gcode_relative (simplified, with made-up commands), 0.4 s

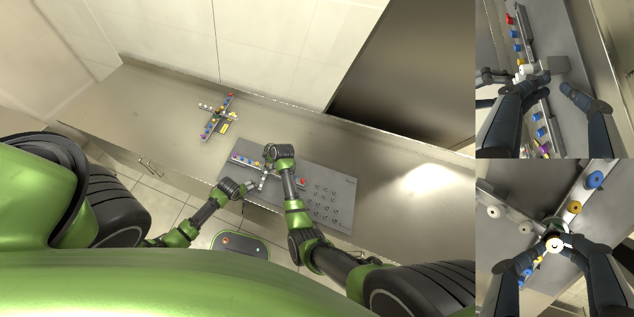R 539 -41 102, -4 -2 -100, -86 -51 4, 17, tips 0 -20 144, 12 16 147, -12 13 146. L 404 17 65, 56 -55 -62, -44 43 -79, 13, tips 0 16 145, 12 -14 146, -12 -14 146. Base. Camera 94 17 941, 46 12 -88, 24 -97 0

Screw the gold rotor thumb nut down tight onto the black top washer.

T1 G91 G1 X-1.4 Y0.2 Z-0.6 A0.2 B-0.1 C22.6 S23.6
T1 M100 (thumb) 0.0 -2.8 0.3
T1 M100 (index) 0.0 3.2 0.5
T1 M100 (middle) 0.0 2.8 0.6
T2 G91 G1 X0.0 Y0.0 Z0.0 A0.0 B0.0 C0.0 S13.4
